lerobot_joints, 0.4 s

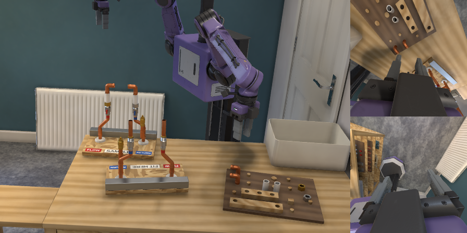R joints 163 -16 -48 88 60 -112 -7, 421 -409 422, 0 0 -100, 0 -100 0, 94. L joints 147 6 -75 104 56 -77 33, 254 619 232, 0 -1 -100, 98 19 0, 38. Torso joints 691. Base. Camera 1100 1671 878, -44 -80 -41, -89 46 4
{"right_j1.pos": 162.8, "right_j2.pos": -16.3, "right_j3.pos": -47.5, "right_j4.pos": 87.6, "right_j5.pos": 60.4, "right_j6.pos": -112.5, "right_j7.pos": -7.3, "right_grip.pos": 100, "left_j1.pos": 146.8, "left_j2.pos": 6.5, "left_j3.pos": -75.5, "left_j4.pos": 104.0, "left_j5.pos": 56.2, "left_j6.pos": -77.4, "left_j7.pos": 33.4, "left_grip.pos": 40, "t1.pos": 691.0, "forward.pos": 0.0, "left.pos": 0.0, "turn_left.pos": 0.0}

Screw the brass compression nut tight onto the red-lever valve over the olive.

{"right_j1.pos": 162.8, "right_j2.pos": -16.3, "right_j3.pos": -47.5, "right_j4.pos": 87.7, "right_j5.pos": 60.4, "right_j6.pos": -112.4, "right_j7.pos": -7.4, "right_grip.pos": 100, "left_j1.pos": 147.5, "left_j2.pos": 24.2, "left_j3.pos": -83.1, "left_j4.pos": 102.4, "left_j5.pos": 54.0, "left_j6.pos": -65.5, "left_j7.pos": 17.2, "left_grip.pos": 40, "t1.pos": 691.4, "forward.pos": 0.0, "left.pos": -0.1, "turn_left.pos": 0.0}
